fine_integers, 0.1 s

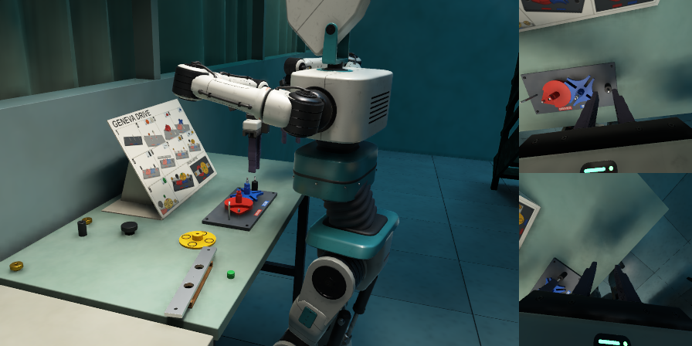R 299 -213 166, 0 0 -100, -70 -71 0, 42. L 333 -16 105, 0 0 -100, 26 -97 0, 33. Base. Camera -387 1173 541, 48 -82 -31, -86 -52 3
29880,-21287,16640,-29031,11973,32,4199,33307,-1623,10548,-31153,-4056,-78,3300,0,0,0

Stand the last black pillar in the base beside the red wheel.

29894,-21240,16657,-29036,11976,21,4199,33470,2546,13897,-31109,-4065,-140,3300,-6,3,2
